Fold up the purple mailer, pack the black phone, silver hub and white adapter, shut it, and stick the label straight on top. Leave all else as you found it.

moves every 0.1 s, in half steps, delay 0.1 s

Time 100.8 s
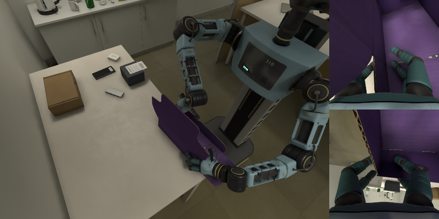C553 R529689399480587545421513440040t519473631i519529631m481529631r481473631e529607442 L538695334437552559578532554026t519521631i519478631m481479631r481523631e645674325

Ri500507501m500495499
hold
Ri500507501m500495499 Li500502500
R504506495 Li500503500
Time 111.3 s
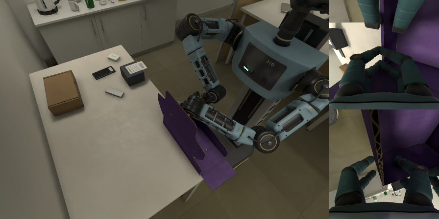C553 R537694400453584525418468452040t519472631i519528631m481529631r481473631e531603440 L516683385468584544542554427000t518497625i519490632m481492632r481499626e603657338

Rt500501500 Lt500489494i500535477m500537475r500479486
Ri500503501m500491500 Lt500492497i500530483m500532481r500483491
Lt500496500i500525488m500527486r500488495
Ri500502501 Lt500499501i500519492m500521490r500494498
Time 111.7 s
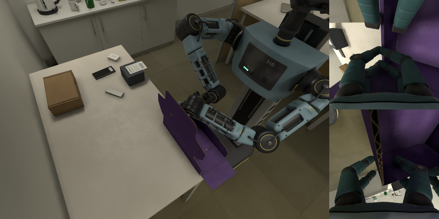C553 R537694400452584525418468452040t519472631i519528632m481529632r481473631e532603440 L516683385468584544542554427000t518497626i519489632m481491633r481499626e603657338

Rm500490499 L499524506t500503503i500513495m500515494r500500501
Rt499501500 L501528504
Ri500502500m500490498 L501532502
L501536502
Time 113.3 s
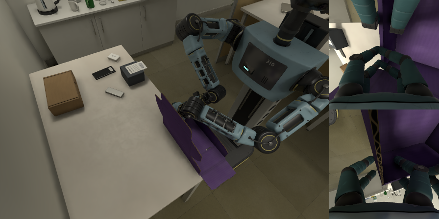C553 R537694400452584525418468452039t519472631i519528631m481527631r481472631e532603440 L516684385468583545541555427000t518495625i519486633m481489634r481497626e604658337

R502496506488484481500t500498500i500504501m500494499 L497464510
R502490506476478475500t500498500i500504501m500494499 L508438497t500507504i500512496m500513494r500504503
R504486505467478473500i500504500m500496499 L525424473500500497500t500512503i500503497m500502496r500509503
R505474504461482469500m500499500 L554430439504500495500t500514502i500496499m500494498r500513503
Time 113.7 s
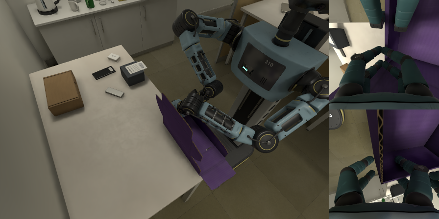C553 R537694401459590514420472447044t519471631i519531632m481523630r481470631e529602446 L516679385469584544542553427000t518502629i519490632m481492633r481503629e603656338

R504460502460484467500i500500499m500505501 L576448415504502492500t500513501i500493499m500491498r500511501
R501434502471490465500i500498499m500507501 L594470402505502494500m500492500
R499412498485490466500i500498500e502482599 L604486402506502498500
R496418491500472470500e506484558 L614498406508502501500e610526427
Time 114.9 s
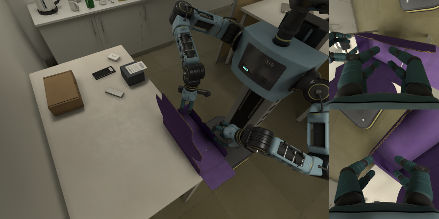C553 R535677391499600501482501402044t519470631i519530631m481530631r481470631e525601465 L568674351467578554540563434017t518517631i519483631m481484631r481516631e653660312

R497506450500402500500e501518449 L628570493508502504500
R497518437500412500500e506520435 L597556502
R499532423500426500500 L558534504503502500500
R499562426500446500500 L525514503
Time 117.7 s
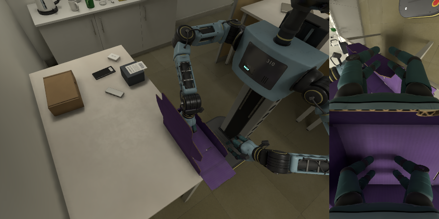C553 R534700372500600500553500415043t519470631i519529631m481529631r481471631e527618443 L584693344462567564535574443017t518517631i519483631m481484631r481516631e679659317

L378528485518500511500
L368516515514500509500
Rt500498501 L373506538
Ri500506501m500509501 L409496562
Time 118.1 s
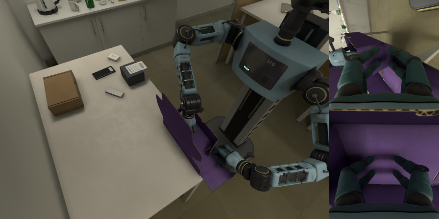C553 R534700372500600500553500415043t519470631i519529631m481529631r481470631e527618443 L566697341459558571530582451017t518517631i519483631m481485631r481516631e660669320

L448490577
L478490564
Rm500509501r500497500 L497494532i500497501
Rt499497500m500509501 L526502481i500497502
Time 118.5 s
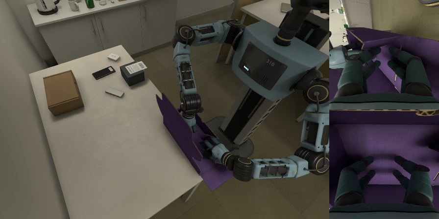C553 R534700373500600501553501415043t519471631i519530631m481529631r481471631e527618443 L557696350459557571529582451015t518517631i519485630m481484631r481516631e655672322

Rm500510501 L553508440
Ri500506502 L561508419497500500500
Rm500510502 L549498415495500496500
Rr500496501 L510472420491500494500
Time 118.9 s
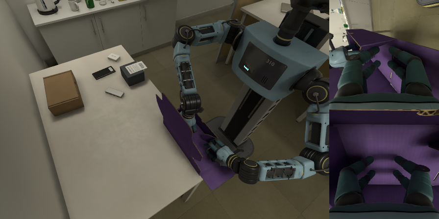C553 R534700373500600500553500415044t518470631i519530631m481529631r481471631e527618443 L564697343458558570529582450018t518517631i519483632m481484631r481516631e662669319

Rt500498501 L471444422488500491500i500501499
L437430420486500491500
Ri500507502m500511502 L420426418486498491500
L414438410490492493500
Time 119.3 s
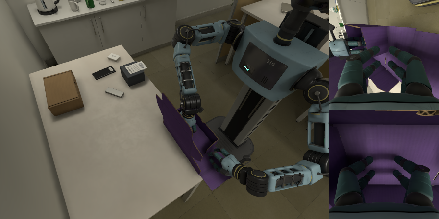C553 R534700373500600500553500415044t518469631i519530631m481529631r481471631e527618443 L561689330461564566533577445017t518517631i519483631m481484631r481516631e652664315

Rr500496501 L412452406495486496500
Rt501499501 L404478412497484500500
L394506427498486501500
Ri500507502 L403544458497486500500
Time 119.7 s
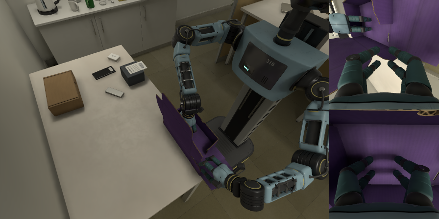C553 R534700373500600500553500415044t518470631i519530631m481529631r481470631e527618443 L546682315458566562537575445017t518517631i519484631m481484631r481516631e635658314

Rm500512502r500496501 L424572490499488498500
L473576518500490500500
L519564536502496503500
Rm500512501 L553548557505506506500
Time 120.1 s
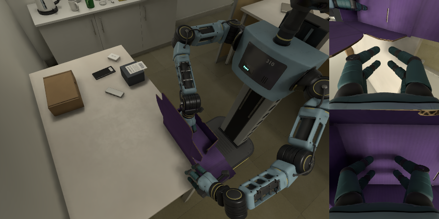C553 R534700373500600500553500415044t519470631i519530631m481530631r481470631e527618443 L536691314455566560541575448017t518517631i519484631m481484631r481516631e629659317

Rr500495501 L568536579506516505500
L558522604496520498500
L541512620484520489500e547520502
Rm500510501 L502498612479514486500
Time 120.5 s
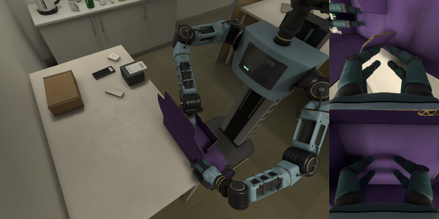C553 R534700373500600500553500415044t519470631i519530631m481531631r481470631e527618443 L545696324457564563536577447016t518517631i519484631m481484631r481516631e639665318

L470492590482508486500
Ri500508501m500509501 L462492559
Rm500508501 L477496525495500496500m500494501
L514504479505500504500m500495501
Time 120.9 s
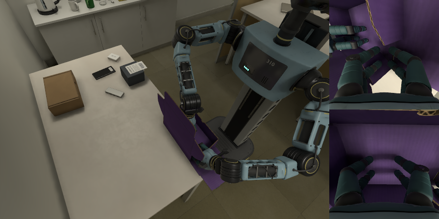C553 R534700372500600500553500415044t519470631i519530631m481532631r481470631e527618443 L544696339466573559538568437017t518517631i519484631m481487630r481516631e637666319

Rm500507501 L545510441513498508500t500505500i500495500m500490501r500505500
Rt501498500m500506501 L545508411523494510500m500491501
L532500403528488507500m500492501
Rm500505501 L546476428528478497500m500497500
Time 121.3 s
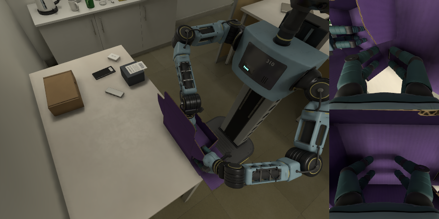C553 R534700373500600500553500415044t519470631i519530631m481532631r481470631e527618443 L548696333463569562536572441023t518520631i519481631m481479631r481519631e642666318

L573454460528468484500t500506500i500493500m500495499r500507500
L601448481532454466500t500509500i500491500m500494499r500510500
Rt500500501m500505502 L611456484541442454500m500495500
Rm500504502 L609470478548432444500r500505500
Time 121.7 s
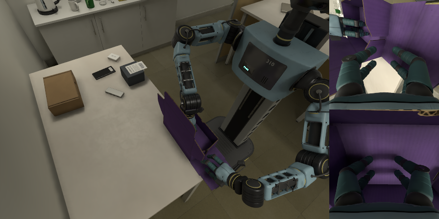C553 R534700372500600500553500415045t519469631i519530631m481532631r481470631e527618443 L560690324455561565553577464038t518528631i519473631m481472631r481527631e658664315

Ri500509502 L602480473553428440500
L598488471555424436500e619436495
Rm500503501r500497500 L597496472557424437500e613424500
Rt499501500 L595510476559424438500e606424508
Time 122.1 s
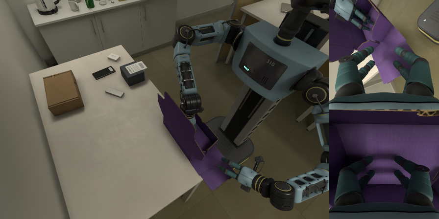C553 R534700372500600500553500415045t519469631i519530631m481532631r481469631e527618443 L577686319448559562580559511044t518530631i519470631m481470631r481530631e678655314

L593526480561426441500e595442523
Rm500502501 L590546482562426443500
L585556483560428447500
Rm500501501 L563548487543448460500
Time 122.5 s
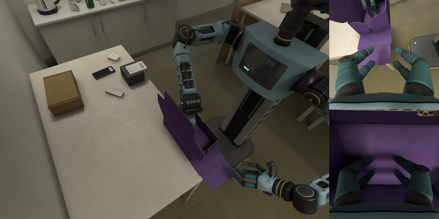C553 R534700373500600500553500415045t519469631i519530631m481532631r481469631e527618443 L591689316442556559580525554044t518530631i519470631m481470631r481530631e690648317

Rr500498501 L535530493525470476500
Rt500503500i500499500m500496500r500503500
Rt500506499i500492498m500490498r500509498
Rt500508499i500488498m500487498r500513498
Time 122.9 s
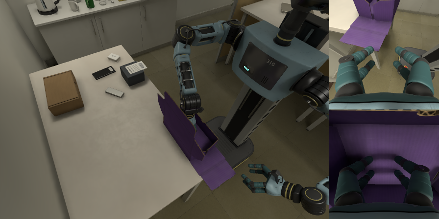C553 R534700373500600500553500415045t519469631i519530631m481532631r481469631e527618443 L599695314438555556567500574044t518530631i519470631m481470631r481530631e696648322

Rt500510498i500487497m500486497r500514497
Rt500511498i500487497m500485497r500509498
Rt500509499i500496499m500488498r500503499
Rt500505500i500503501m500491500r500498501
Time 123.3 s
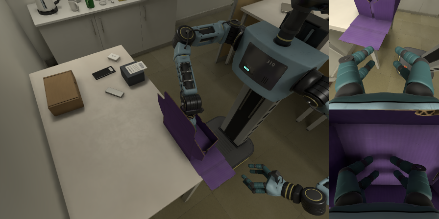C553 R534701372499600500553500415032t519471630i519518628m481530629r481481628e527618443 L599695314438556556567500574044t518530631i519470631m481470631r481530631e696648322

Rt500503501i500507502m500494501r500494502 L497502502
Rt500502501i500507502m500496501r500493502
Rt500501501i500507502m500497501r500494501
Ri500507502m500498501r500494501
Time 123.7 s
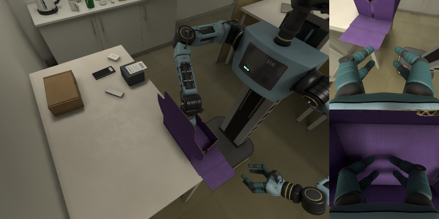C553 R534701372499600500553501416032t519472630i519520629m481529629r481479629e527618443 L599695314438556556567500574044t518530631i519470631m481470631r481530631e696648322

Rt500500501i500508502r500494501
Rm500499501
Ri500508502r500494501 L497518500501500502500t500501500i500499500m500499500r500501500
Rt500499501i500508502 L496552498505500506500
Rm500499502 L493582500510500510500t500502500i500498500m500498500r500502500
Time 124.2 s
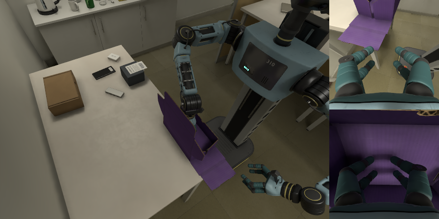C553 R534701372499600500553501415033t519472630i519521629m481529629r481476629e527618443 L599698314438554556567500574045t518531631i519470631m481470631r481530631e695650322

L489600506511500512500
Ri500508502m500500502 L481590524511500512500t500502500i500497500m500498500r500502500
R498528507 L467564550507500510500i500498500m500498500r500502500
L463518558t500502500i500497500m500497500r500503500e494520512
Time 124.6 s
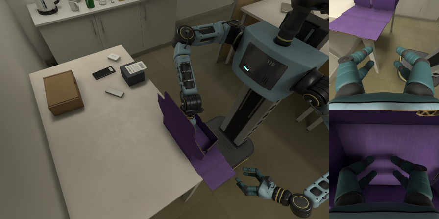C553 R534701372499600500553500415034t519472630i519522629m481529630r481474630e527618443 L596712317435546560567500574049t518533631i519468631m481468631r481532631e691659325

L470468550e512486499
L473426538497500500500t500503500i500497500m500497500r500503500
L468402534492502499500
L451408535487504502500t500499500i500501500m500501500r500499500
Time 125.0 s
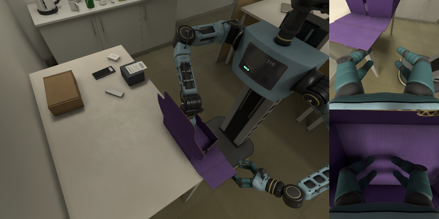C553 R534701372499600500553500415035t519472630i519522629m481529630r481474630e527618443 L592706324434546559567501574053t518535631i519465631m481465631r481535631e692658325

Rr500497501 L435434534482506509500
L427462536480506513500t500499500i500501500m500501500r500499500
L427480540478506517500
L437488545476504518500t500503500i500496500m500497500r500503500
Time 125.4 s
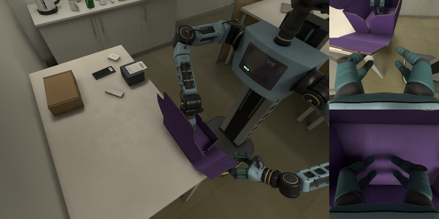C553 R534701372499600500553500415035t519472630i519522629m481529630r481474630e527618443 L583695329434549557569511572051t518534631i519467631m481466631r481534631e691653321

L447492550474502519500i500495500e486508495
L459492551472502519500t500505500i500492500m500495500r500506500
L464488552472500519500i500493500m500496500r500504500
L464476555470502520500i500494501
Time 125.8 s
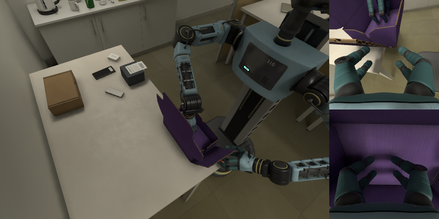C553 R534701372499600500553500415035t519472630i519522629m481529630r481474630e527618443 L574694337429550549568530567063t518539631i519460631m481462631r481538631e688655320

L458458554467506520500
L461450545470510517500t500497500i500504500m500504500r500496500
L469462531477512510500t500493500i500512499m500510499r500490499
L476478518484514502500t500489499i500518498m500516498r500484498
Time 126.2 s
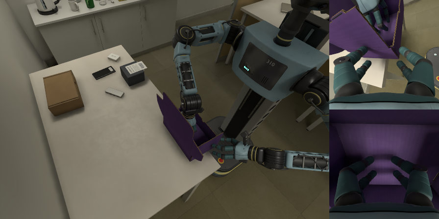C553 R534701372499600500553500415035t519472630i519522629m481529630r481474630e527618443 L569688344425550544566546559063t518538631i519459631m481463631r481538631e686654318

L482490509489516498500t500487498i500521497m500519496r500481497
L484500509484516489500t500491499i500515498m500511498r500489498
L484508512473514475500t500502501i500500501m500492502r500508502
L485512516466504458500t500502502i500498502m500489503r500511503
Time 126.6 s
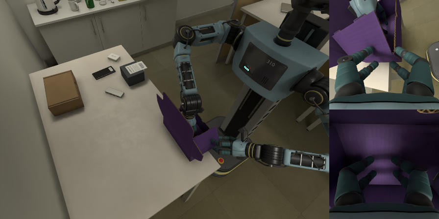C553 R534701372499600500553501415035t519471630i519522629m481529630r481474630e527618443 L567686346431557545572549548043t518530630i519470630m481478629r481522629e680655315

L488512517462492446500r500509502
L490508513463482438500t500499500i500500501m500497500r500502500
L493504510466480433500i500501501
L490504507470482430500t500497499i500504500m500504500r500496500
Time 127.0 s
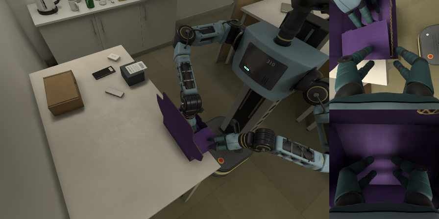C553 R534701372499600500553500415035t519472630i519522629m481529630r481474630e527618443 L566687348447579530582537544047t518531631i519468631m481469631r481530631e669658313

L490502507468486429500t500494498i500510498m500510498r500490498
L490500507467488427500t500490498i500516497m500516497r500485497e336492512
L492502509466492425500t500500501i500502500m500498500r500502500e340462508
L494504505470494437500t500502501e371450505
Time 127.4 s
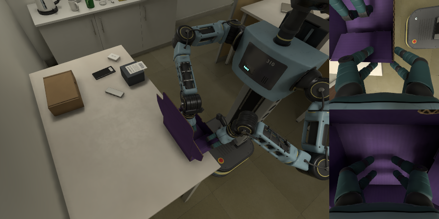C553 R534701372499600500553500415035t519472630i519523629m481529630r481474630e527618443 L566687350479597512587513547038t518527630i519472630m481480629r481520629e645661313

L494504499i500498501r500509502e418458502
L498504497489498478500i500497501m500494501
hold
Li500496502m500497501
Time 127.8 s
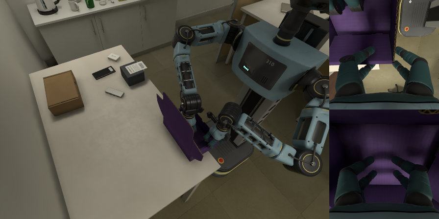C553 R534701372499600500553500415035t519472630i519523629m481529630r481475630e527618443 L565687350500600501588500548040t518529631i519473630m481471631r481529631e629654314

hold
Li500495502
Lm500501500
hold
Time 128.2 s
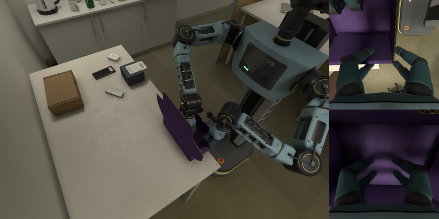C553 R534701372499600500553500415035t519472630i519523629m481529630r481475630e527618443 L565687350500600500588499548040t518529631i519473631m481469631r481529631e629654314

L499514498495500496500i500494501
L500526500484498495500e487488500
L503532500474498495500e480478497
L504532499468498497500e476470495
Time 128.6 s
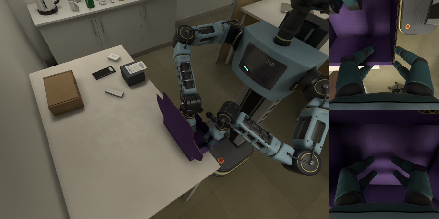C553 R534701372499600500553500415035t519472630i519523629m481529630r481475630e527618443 L565690350501600493588502548044t518529631i519470632m481470631r481529631e627653314

L507528500466498498500e475468497
L509524498466498498500i500498500e473468498
L510524497466496498500m500502499e471468502
L512524496465496497500i500499501e466470505
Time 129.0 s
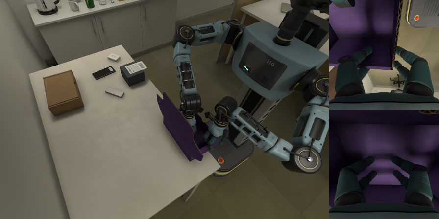C553 R534701372499600500553500415035t519472630i519523629m481530630r481475630e527618443 L566692350499598478587511548045t518529631i519468630m481467632r481529631e624649313

L513520498462494496500i500500502m500506499e460468510
L514512499461494495500m500508499e452468516
L513508500461492495500i500502503m500510499e447464520
L511504502461492495500i500504502m500512498e443468528
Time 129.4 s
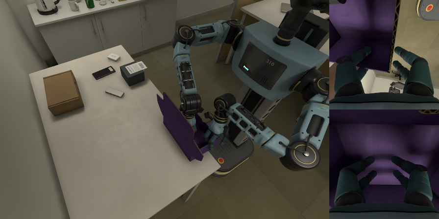C553 R534701372500600500553500415035t519472630i519523629m481530630r481475630e527618443 L567693350498591459585523547048t518529631i519465631m481465632r481529631e617642314

L508504501469492496500i500506501m500512498e454474525
Li500507501m500512498
Li500509500
Lm500509499
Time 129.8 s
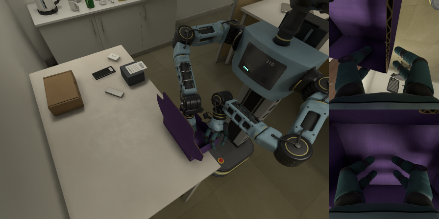C553 R534701372500600500553500415035t519472630i519523629m481530630r481475630e527618443 L568693349500585448584528546047t518529631i519466633m481471631r481529631e613639317

Li500509499
Li500510498
Li500511498
Li500511498m500505500
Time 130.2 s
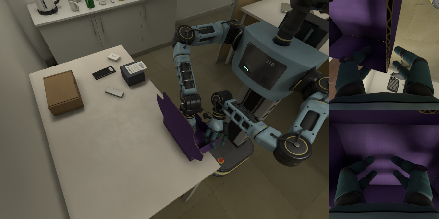C553 R534701372500600500553500415035t519472630i519523629m481530630r481475630e527618443 L568693350501585447584528546046t518529631i519468632m481473631r481529631e612638317

Li500510498
Li500510498m500504500
Li500509498m500503500
Lm500503499
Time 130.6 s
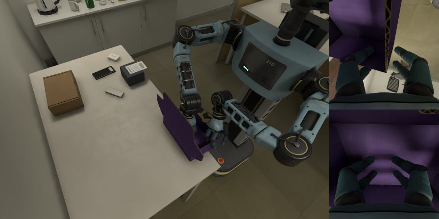C553 R534701372500600500553500415035t519472630i519523629m481530630r481475630e527618443 L568693350501585447584528546041t518529631i519472631m481473631r481529631e612638317

Li500506498m500503499
R498526504r500496501 L502504499m500502499
R498518504t500497501i500507501m500501501r500495501 L498504497i500504499e496490501
R495510504t500496501i500508501m500502501r500494501 L496506495e496488501
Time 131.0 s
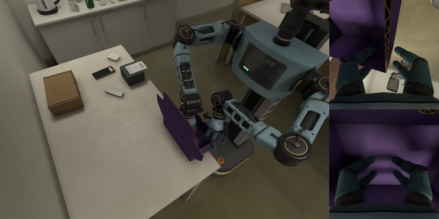C553 R534701372500600500553500415035t519472630i519524629m481529630r481475630e527618443 L568693349501585447584528546039t518529631i519475630m481473631r481529631e612638317

R494502502i500509501m500503501r500493501 Li500502500m500501500
R493490500t500503501i500498501m500497501r500503501 Li500500501
R490474497i500497501r500503501 Li500499501m500498501
R490454493497502500500i500496501 Li500497501m500497501
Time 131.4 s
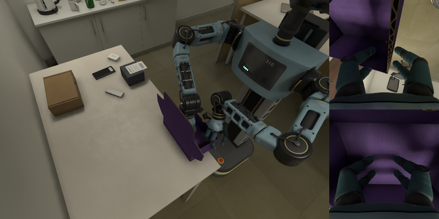C553 R533700372500600501553501415039t519472631i519527630m481530631r481473631e527618443 L567693349501585447584528546037t518529631i519476630m481475630r481529631e612636317

R490438487488502494500t500504500i500496500m500496500r500504500 L503504500i500496501m500497501
R490432480480502487500t500504500i500496500m500496500r500505500 Li500495501m500497500
R490432467472502483500t500504500i500495500m500496500 Li500495501m500497500
R495434456467502480500t500504500i500496500m500496500r500505500e492494526 Li500495501
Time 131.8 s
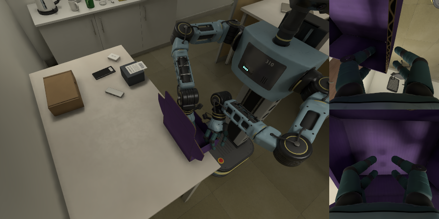C553 R532691370504600494552493415029t519478631i519523631m481525631r481478631e526615446 L567693349501585447584528546039t518529631i519474630m481471631r481529631e612636317

R501438449466500478500t500504500i500496500m500496500r500504500 Li500495501
R511442442467500480500t500504500i500496500m500496500r500504500 Li500495501
R517450437467500480500t500504500i500496500m500496500r500504500
R525460433468500481500t500504500i500496500m500496500r500504500 Li500495501m500501500
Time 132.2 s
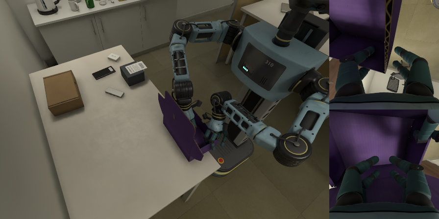C553 R532681361515596477550472418020t519482631i519518631m481520631r481483631e525614449 L567693349501585447584528546041t518529631i519473631m481469631r481529631e612637317

R531474431471500485500t500504500i500496500m500496500r500504500 Li500495501
R537486429473500488500t500504500i500496500m500496500r500504500 Li500494501m500502500
R541496429478500491500t500504500i500496500m500502500r500504500e513518460
R543504427484502495500t500504500i500496500r500504500 Li500494502m500503500
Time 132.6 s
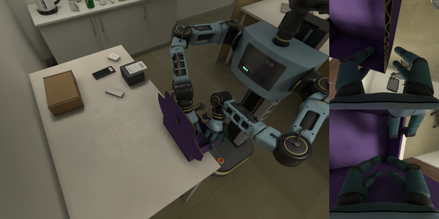C553 R537676349523590462547456424010t519487631i519513631m481516631r481487631e525618447 L567693349501585447584528546041t518529631i519472631m481469631r481529631e612637317

R544508426485502496500t500504500i500496500r500504500 Li500493502
R541516434487502500500t500504500i500496500r500504500 Lm500504500
R529530458t500504500i500501500r500504500
R516540481t500504500r500499500 Li500493501m500505500
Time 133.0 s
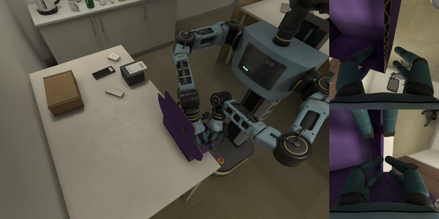C553 R544678337524586455546449427000t519493631i519509631m481519631r481492631e529621438 L567693349501585447584528546041t518529631i519472631m481469631r481529631e612636317

R505544496t500508496i500487494m500486495r500512494
R501540504t500502500i500498500m500498500r500502500
R499536506i500497501m500497501r500502501 Lm500506499
R499538506500500500500m500500503 Li500492501
